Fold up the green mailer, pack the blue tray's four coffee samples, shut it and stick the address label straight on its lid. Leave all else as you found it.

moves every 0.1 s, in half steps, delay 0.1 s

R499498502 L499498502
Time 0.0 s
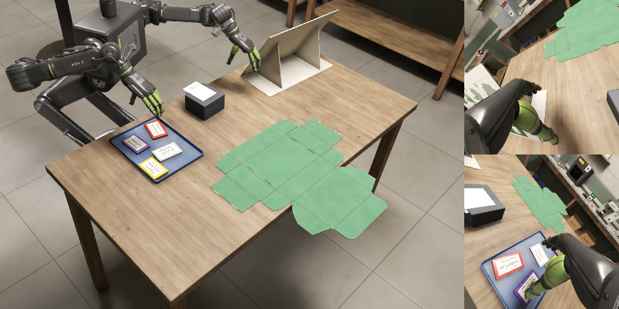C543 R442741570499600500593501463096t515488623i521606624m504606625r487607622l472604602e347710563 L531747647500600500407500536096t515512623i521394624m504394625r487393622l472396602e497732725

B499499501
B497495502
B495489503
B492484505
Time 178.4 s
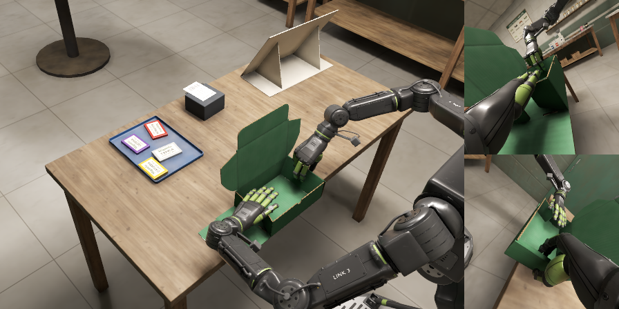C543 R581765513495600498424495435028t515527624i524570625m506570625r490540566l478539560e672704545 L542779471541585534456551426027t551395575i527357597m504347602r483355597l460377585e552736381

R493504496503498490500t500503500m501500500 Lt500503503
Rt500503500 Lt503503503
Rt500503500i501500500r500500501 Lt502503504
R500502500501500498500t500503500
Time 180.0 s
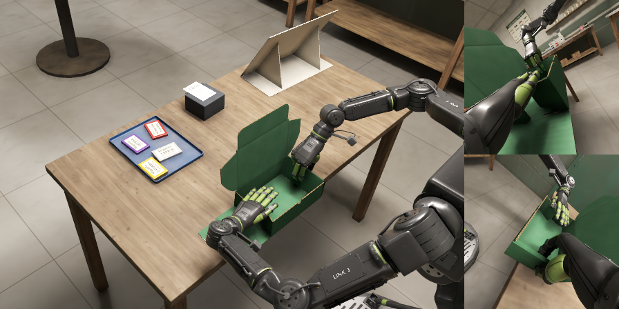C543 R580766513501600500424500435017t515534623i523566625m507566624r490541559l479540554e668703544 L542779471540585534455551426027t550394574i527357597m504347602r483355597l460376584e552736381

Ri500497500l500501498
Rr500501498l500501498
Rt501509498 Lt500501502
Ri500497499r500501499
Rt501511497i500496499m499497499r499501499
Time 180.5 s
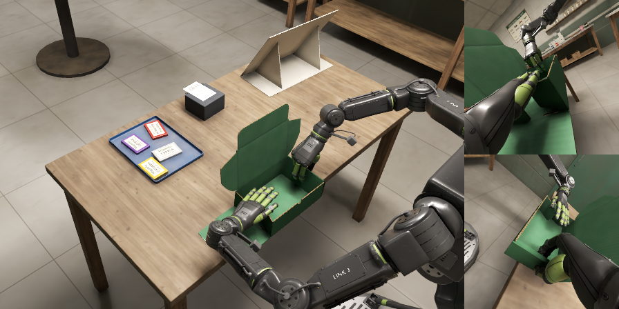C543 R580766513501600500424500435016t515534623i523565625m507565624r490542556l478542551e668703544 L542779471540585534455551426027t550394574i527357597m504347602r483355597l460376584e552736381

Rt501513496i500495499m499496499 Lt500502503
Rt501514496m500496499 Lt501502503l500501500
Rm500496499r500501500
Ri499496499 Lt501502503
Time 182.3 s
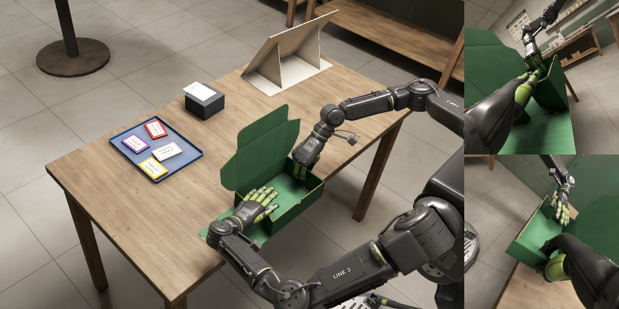C543 R581766513501600500424501435006t515539623i523559624m506560624r490543556l478542551e668703544 L542779471540585534456551426028t553395574i527357597m504347602r483355597l461378586e552736381

hold
Lt502504503
Ll499500500
Rt502520492i500495498m499496498 Lt503503503l499500499
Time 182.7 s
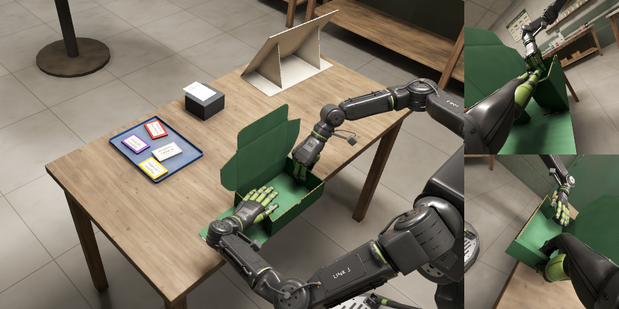C543 R581766513501600500424501435006t515539623i523559624m506560624r490543556l478542551e668703544 L542779472540585534456550426028t551395574i527357597m504347602r483355597l461379587e552736381

Rt503523489i499493497m499494497
Rt503525489i499492497m500493497 Lt505504503
Rm500493497 Lt501502503l500499499
hold
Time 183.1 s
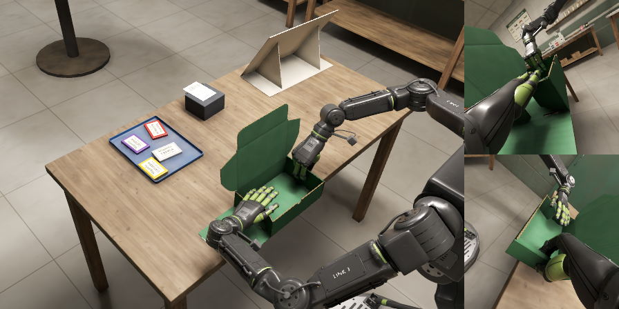C543 R581766513501600500424501435004t515540623i523559624m506559624r490543556l478542551e668703544 L542780472541585533456550426028t552396574i527357597m504347602r483355597l460378586e552736381

hold
Lt499501503
Lt498501503l500501501
hold
Lt498501503l500501502
Lt498501503l500501502
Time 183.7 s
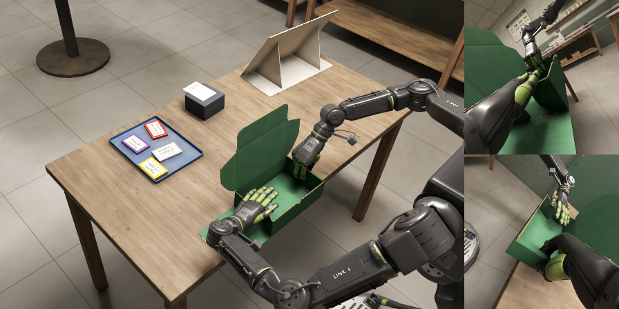C543 R581766513501600500424501435004t515540623i523559624m506559624r490543556l478542551e668703544 L542780471540585534456550426027t551394574i527357597m504347602r483355597l460378585e552736381

Rt504527487i499490497m500492497 Ll499501501
Rt505532482i498487495m500489495 Lt499502503l499500500
Rt505533482 Lt500502503
Lt502503503
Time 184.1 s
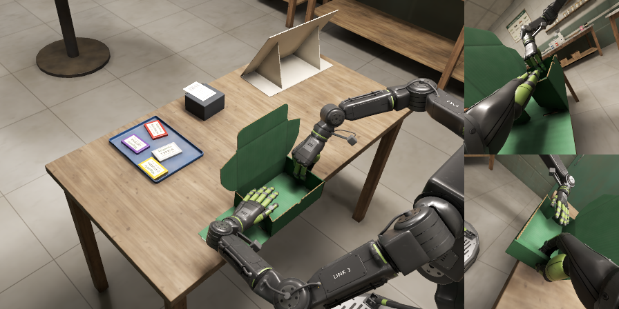C543 R581766513501600500424501435004t515540623i524558624m506559624r490543556l478542551e668703544 L542780471540585534455551426027t550394574i527357597m504347602r483355597l460378586e552736381

Lt502503503
Lt501502503l500500499
Rm498489494
Lt500502503l500501500
Ll500501501
Lt500502504l500499500
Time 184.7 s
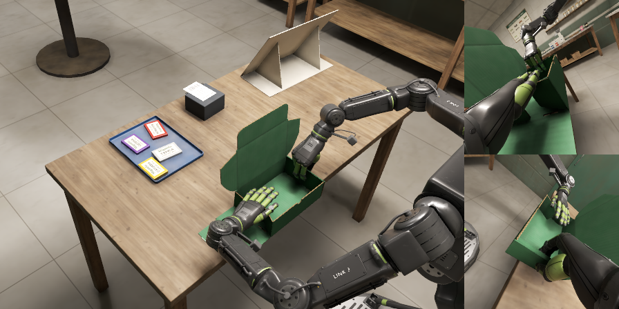C543 R581766513501600500424501435003t515540623i523558624m505559624r490543556l478542551e668703544 L542780471540585534456550426027t550394573i527357597m504347602r483355597l460377584e552736381

hold
R496498492499500504500t505531483i498488495m500490495 Ll501501501
R499500496487498515500t504528486i499490496m501492496
R503504499476498524500t504525488i499492497m501493497 Lt500502503
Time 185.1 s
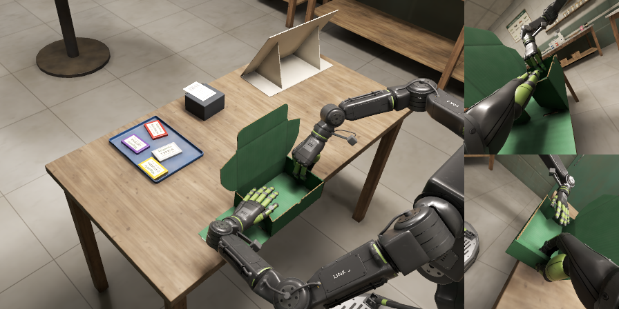C543 R581766513500600500424500435003t515540623i523558624m505559624r490543556l478542551e668703544 L542780471540585534456551426027t550394574i527357597m504347602r483355597l460376584e552736381

R503504499481500521500t503524489m500494497 Ll500501501
Rt503522490i499493498m499495498 Lt501503504l500500501
Rt503521491i499493498
Ri499494497 Ll499500500
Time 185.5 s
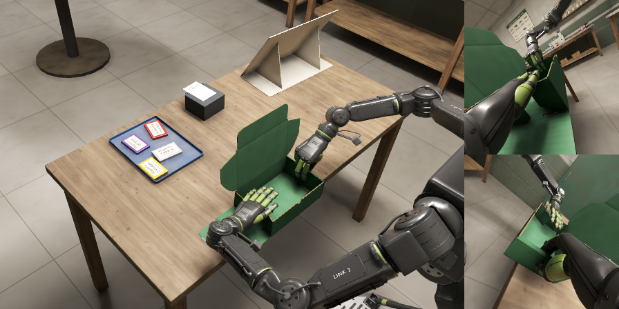C543 R581766513487599489426483435004t515540623i524559624m506559624r490544557l478542551e675710544 L542780471540585534456550426027t550394574i527357597m504347602r483355597l461377585e552736381

Rt503520491 Lt500502503l499500500
Rt503520492m500495498
Ri499494498
R499510496t503519492 Ll500502502
R499514496
R499520496
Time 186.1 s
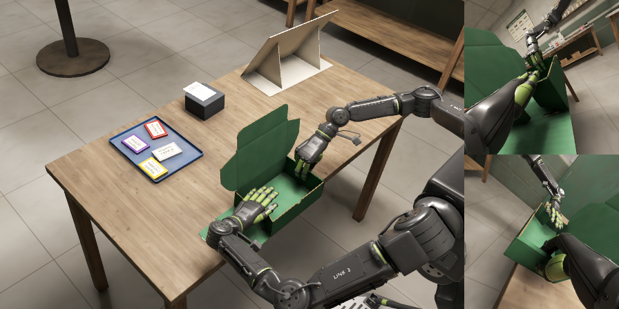C543 R581766513487599489426483435005t515540623i524559624m506559624r490544557l478542551e675710544 L542779471540585534456551426027t549394574i527357597m504347602r483355597l460377586e552736381

R499526496 Ll500500499
R501530496m500494496
R501534496
R501536496
